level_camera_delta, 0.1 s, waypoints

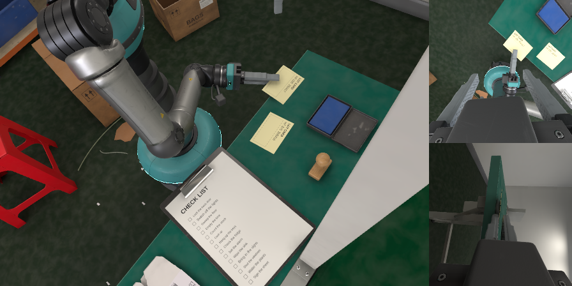R 50 773 572, 99 15 -6, 14 -99 -10, 7. L 52 531 631, 0 100 0, 11 0 -99, 80. Camera 787, -14 89 44, 99 16 0

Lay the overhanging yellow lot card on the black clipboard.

R500500500500500501493
